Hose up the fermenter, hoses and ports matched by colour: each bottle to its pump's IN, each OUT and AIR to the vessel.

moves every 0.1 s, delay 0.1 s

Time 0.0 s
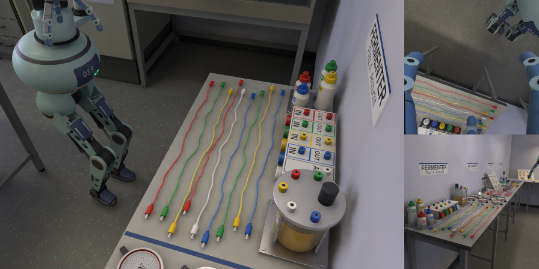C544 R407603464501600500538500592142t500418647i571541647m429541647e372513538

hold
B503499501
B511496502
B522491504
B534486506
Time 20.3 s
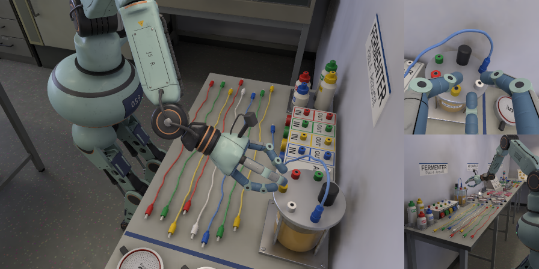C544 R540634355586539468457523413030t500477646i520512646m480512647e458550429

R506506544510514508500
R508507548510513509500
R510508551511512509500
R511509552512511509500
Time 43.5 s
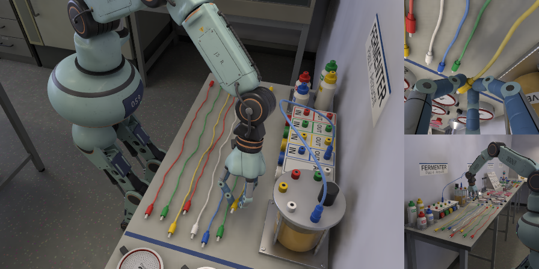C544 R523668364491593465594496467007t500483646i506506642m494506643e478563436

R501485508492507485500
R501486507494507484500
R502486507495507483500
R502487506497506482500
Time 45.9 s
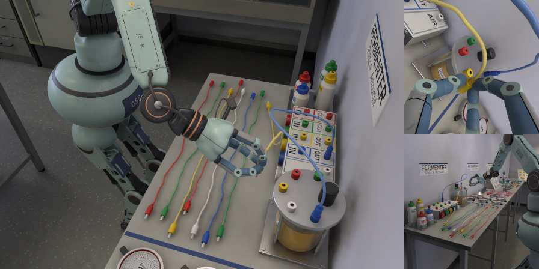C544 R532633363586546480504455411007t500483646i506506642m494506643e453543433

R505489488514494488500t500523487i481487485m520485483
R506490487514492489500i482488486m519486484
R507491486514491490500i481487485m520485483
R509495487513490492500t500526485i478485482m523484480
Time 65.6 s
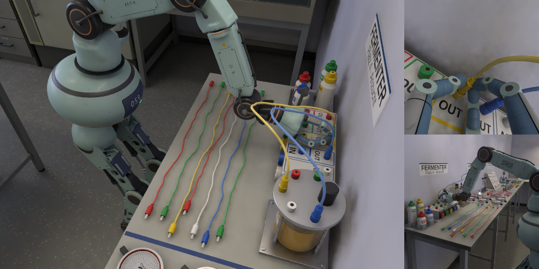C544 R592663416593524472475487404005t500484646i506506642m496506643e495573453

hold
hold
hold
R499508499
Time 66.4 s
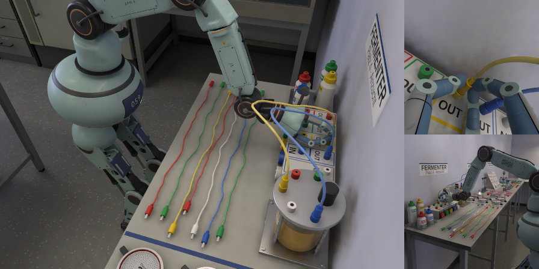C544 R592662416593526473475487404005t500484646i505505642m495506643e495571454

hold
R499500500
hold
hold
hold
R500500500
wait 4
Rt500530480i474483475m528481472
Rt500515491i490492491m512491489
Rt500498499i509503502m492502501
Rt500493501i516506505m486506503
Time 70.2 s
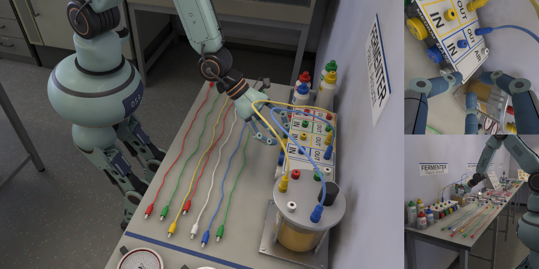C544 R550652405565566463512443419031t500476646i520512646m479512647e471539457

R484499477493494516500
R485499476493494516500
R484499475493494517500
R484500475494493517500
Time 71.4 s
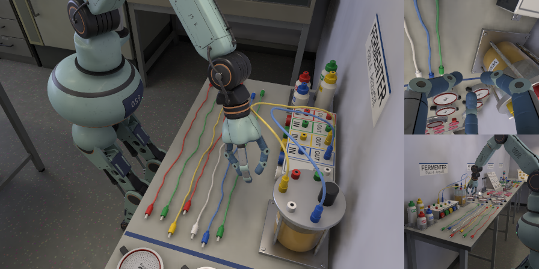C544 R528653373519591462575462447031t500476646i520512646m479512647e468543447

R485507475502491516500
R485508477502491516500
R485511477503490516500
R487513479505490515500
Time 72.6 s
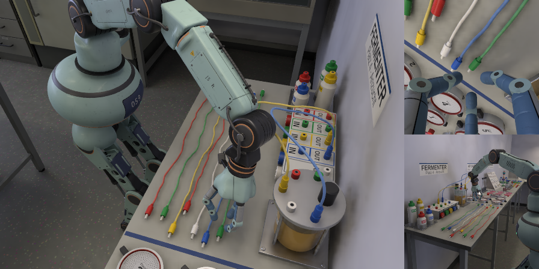C544 R514673354481596479596514478031t500476646i520512646m479512647e476574427

hold
hold
R500501500
R500506500
R500512500
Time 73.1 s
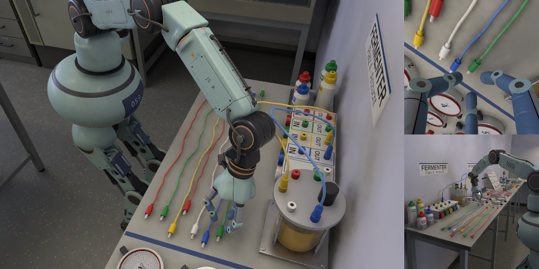C544 R514673354481596479596514478031t500476646i520512646m479512647e476575427

R500517500
R501519501
R501517501
R500513500
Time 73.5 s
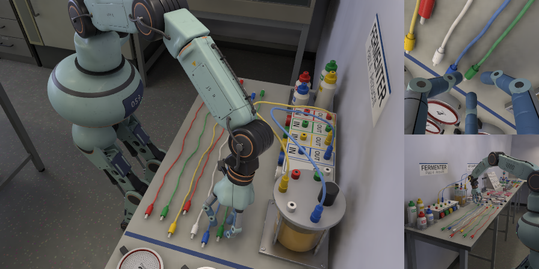C544 R514680354481596479596514478031t500476646i520512646m479512647e477579426

hold
hold
R500500500
hold
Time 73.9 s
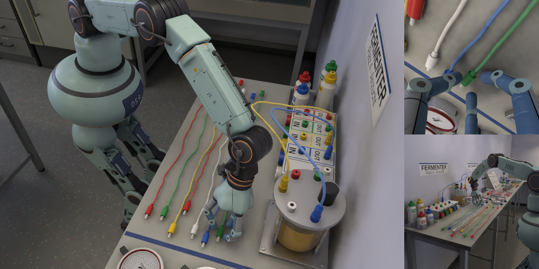C544 R514683354481596479596514478031t500476646i520512646m479512647e478581425

R500502501t500504500i496497500m506497499
R500508501
R500513500t500504500i496497500
R500514499t500504500i496498500m504498500
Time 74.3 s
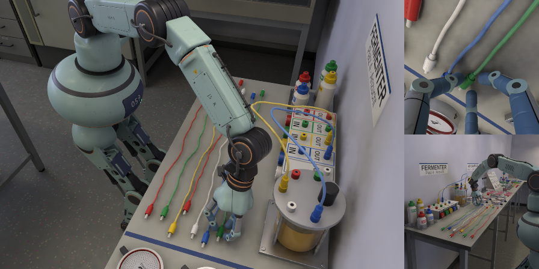C544 R515685355481596479596514478022t500480646i515508645m484509646e478582425

R499515500t500504500m504498500
R498513500t500499500i506504504
R498513500i507505504m504498501
hold
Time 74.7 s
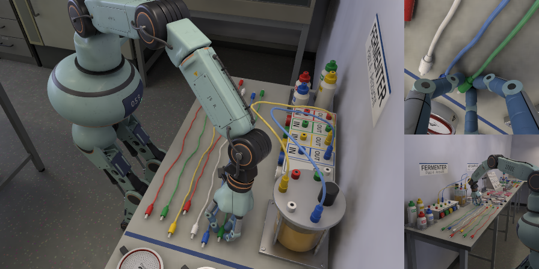C544 R515687355482596478597514478015t500480647i509505643m486507646e478583425

Rt500501500m504499501
Rt500501500m505499500
hold
hold
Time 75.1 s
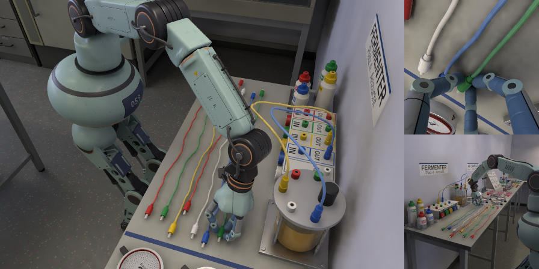C544 R515686354482596478597513478015t500479647i510504643m487506646e478583425

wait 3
Rt500506498i499502501m507497497
Rt500512495i493498498m514494493
Rt500517492i487495493m519491488
Ri489494494m517492490
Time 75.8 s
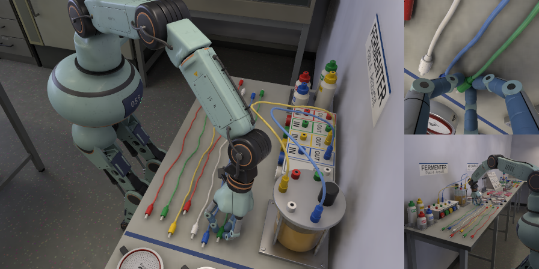C544 R515687354481596478597514478010t500480646i508505642m491504644e478583425

hold
R500510500t500517492i487492492m517490489
R500503500t500526485i478486481m527484477
R500493500t500529483i475485478m529483474
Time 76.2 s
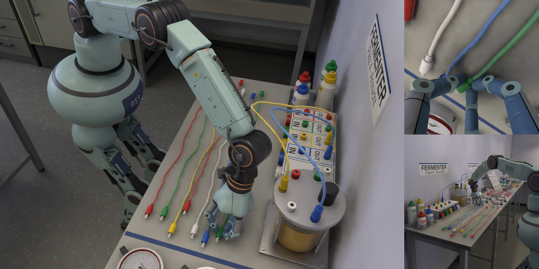C544 R514687354480596478596515478007t500481645i506505642m493504643e478584425

R500477501
R500464503499501499500t500523487i480487484m522485481
R501460510496505496500t500520490i484489488m518486486
R502463517493509492500
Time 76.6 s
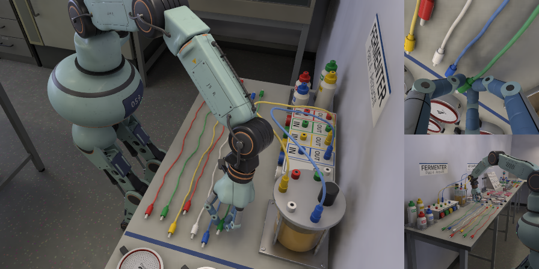C544 R515676356482596478596513476006t500482645i506505642m495505643e477577427

R502475523492512490500m519486485
R501489526492513489500
R503501526494513488500
R506508526496513487500
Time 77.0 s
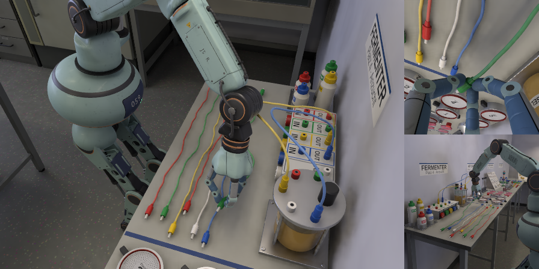C544 R516668365492595469591494459007t500482646i506505642m494505643e474559435

R507512525497512486500
R509513524498512485500
R511512522499512485500
R512511520500511485500
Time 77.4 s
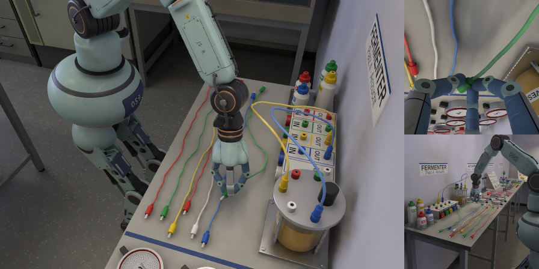C544 R519672376505593465578474444007t500482646i506505642m494505643e474553441

R513509518502510484500
R514507516502510484500
R514503513503510484500t500522488i482487486m520485483
R515501512504510483500t500521489i484488488m518485485
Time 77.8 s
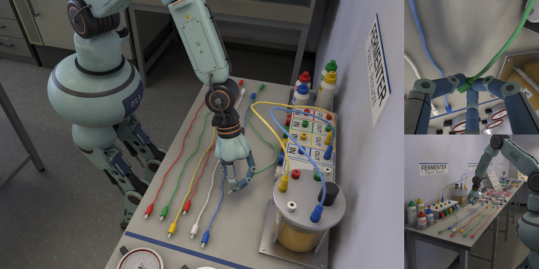C544 R526676383521591464561459432007t500482646i506505642m494505643e474551443

R514498509503510483500
R515495507504509484500i484488487
R515492506505509484500
R515490505506508483500
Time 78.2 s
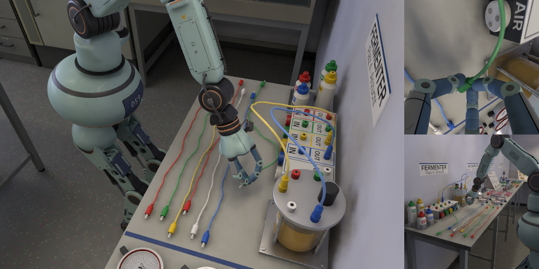C544 R533674386538585464539450422007t500482646i506505642m494505643e474550444

R514488502506508483500
R514484498506508483500
R514481496506507483500
R514479495506507483500
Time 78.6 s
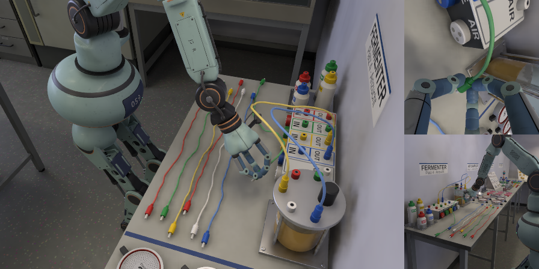C544 R540667386554577466516450415007t500482646i506505642m494505643e472549444

R514476493506507483500
R514474491506506483500
R514471488506506482500
R514470486506505482500
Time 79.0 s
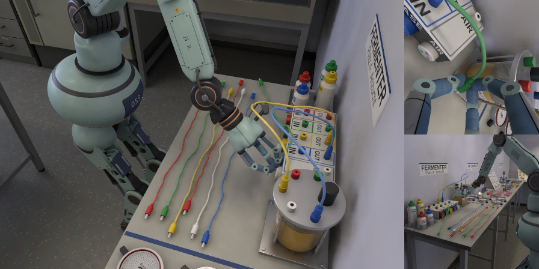C544 R546657383568564466496457410007t500482646i506505642m494505643e470547443

R514467484506504482500
R513466483506504482500
R513466481506503482500
R514466479506502482500
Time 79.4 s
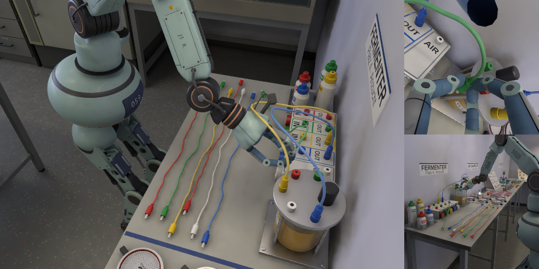C544 R552642376581547466480469407007t500482646i506505642m494505643e467546441

R515470479507501482500t500522487i482488485m519484483
R516476479507500483500
R517489482506499486500i483488486
R517500487505498490500t500525485i480486483m522482480
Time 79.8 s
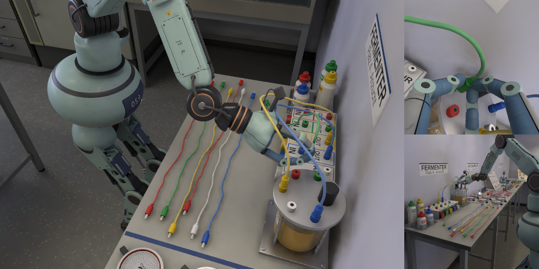C544 R559629367591529469473484405006t500482646i506505642m494505643e466549437

R515508492503499494500t500528483i477484479m525481476
R512510495t500523487i481488485m522486482
R507507498t500521488i483489487m520487484
hold
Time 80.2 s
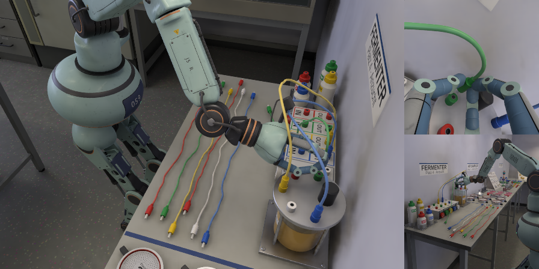C544 R566632364593524472473490404006t500482646i506505642m495505643e470557432

hold
hold
hold
R500500500500500502500
R499500500500500504500
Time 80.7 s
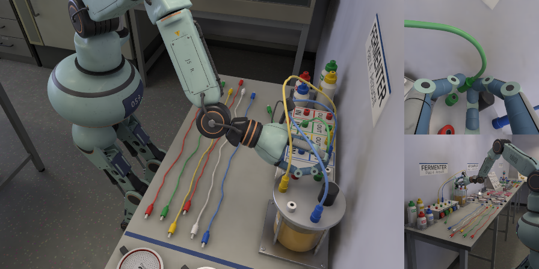C544 R566632364593523471473490404006t500482646i506505642m495505643e470558432

R499501501499499505500
R499502501499499506500
R500505500500500505500
R500507500500500503500
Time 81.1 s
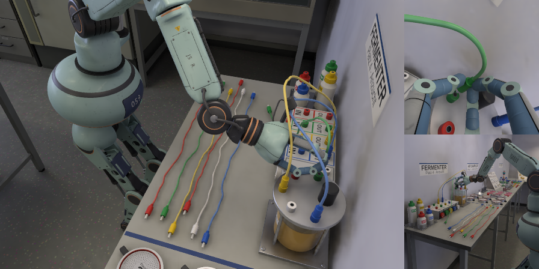C544 R565633364591530472475487404006t500482646i506505642m495505643e470556433

R500510500501500502500
R500511500
R500508500
Rt500524487i480486484m523485481
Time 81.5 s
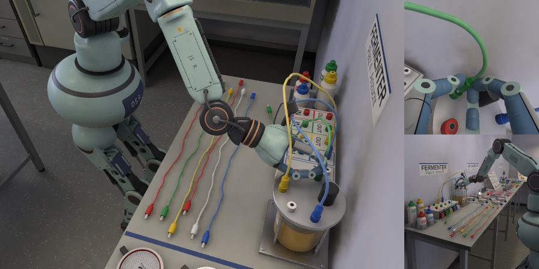C544 R565636364590532472475487404007t500482646i506505642m495505643e470558432

Rt500526484i477485480m525483477
Rt500529482i474483476m528481473
hold
hold
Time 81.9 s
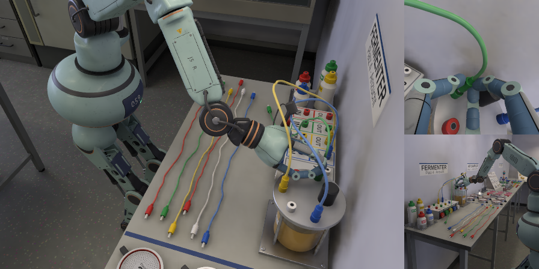C544 R565636364590532472475487404006t500482646i507505642m496505643e470558432

R500506500501500501500t500532479i471482472m530480469
R500509499t500533478i470481471m530480468
R500512499502500501500
R500512499502500500500m530479467
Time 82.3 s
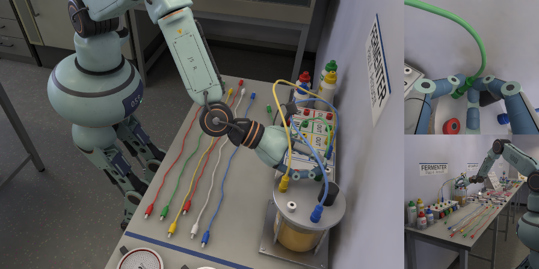C544 R565637364590533472475488404006t500482646i507505642m496505643e470558432

R499514498502500501500
R499516498
R499517498
hold
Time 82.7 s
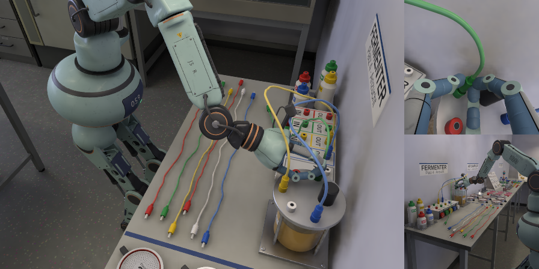C544 R565638364591532474476490404006t500482646i508505642m498505642e471560431

hold
hold
hold
hold
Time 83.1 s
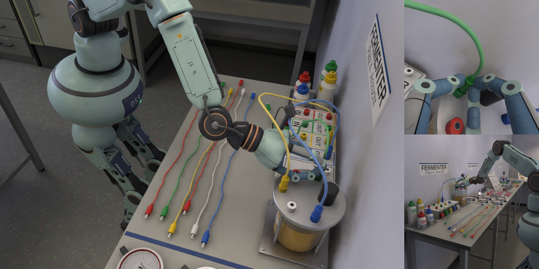C544 R565638364591531474476490404006t500482646i509505642m499505642e471560431

R500511497502500503500
R500507497504500503500
R500504496507501503500
R499501495508501503500
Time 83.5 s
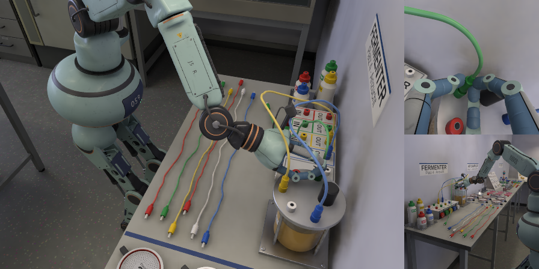C544 R565638364591533475476493403006t500482646i508504642m498505642e470560431

R499504496504500502500
R499507498499500501500
R499511498500500501500
R499514497503500501500
